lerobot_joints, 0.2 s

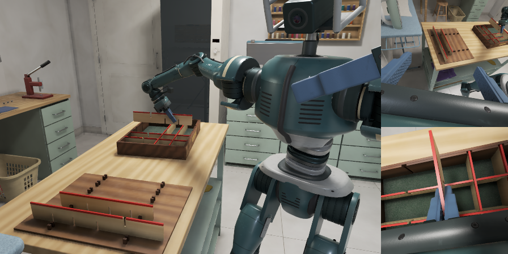R joints 73 119 -112 57 111 -100 -14, -74 -673 118, -33 49 -81, 82 57 1, 3. L joints 86 47 -42 75 -53 93 -43, 504 204 473, 6 -89 -45, -100 -7 0, 110. Torso joints 415. Base. Camera 837 311 523, -69 -65 -31, -69 72 0
{"right_j1.pos": 72.8, "right_j2.pos": 119.4, "right_j3.pos": -111.7, "right_j4.pos": 57.3, "right_j5.pos": 110.7, "right_j6.pos": -100.4, "right_j7.pos": -14.3, "right_grip.pos": 3, "left_j1.pos": 86.1, "left_j2.pos": 46.9, "left_j3.pos": -41.8, "left_j4.pos": 74.7, "left_j5.pos": -53.4, "left_j6.pos": 92.6, "left_j7.pos": -42.6, "left_grip.pos": 100, "t1.pos": 415.2, "forward.pos": 0.0, "left.pos": 0.0, "turn_left.pos": 0.0}

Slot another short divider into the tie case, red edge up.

{"right_j1.pos": 73.9, "right_j2.pos": 118.8, "right_j3.pos": -113.6, "right_j4.pos": 53.6, "right_j5.pos": 111.5, "right_j6.pos": -100.9, "right_j7.pos": -14.8, "right_grip.pos": 0, "left_j1.pos": 86.1, "left_j2.pos": 46.9, "left_j3.pos": -41.8, "left_j4.pos": 74.6, "left_j5.pos": -53.4, "left_j6.pos": 92.6, "left_j7.pos": -42.6, "left_grip.pos": 100, "t1.pos": 415.2, "forward.pos": 0.0, "left.pos": 0.0, "turn_left.pos": 0.0}
